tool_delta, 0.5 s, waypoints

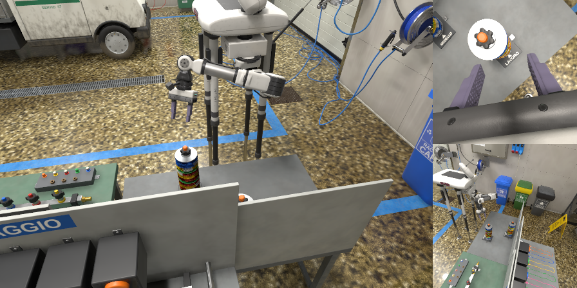R -164 646 939, -16 91 -39, -92 0 38, 60. Base. Camera 1079, -1 65 76, 100 2 0

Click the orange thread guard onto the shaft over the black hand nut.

done
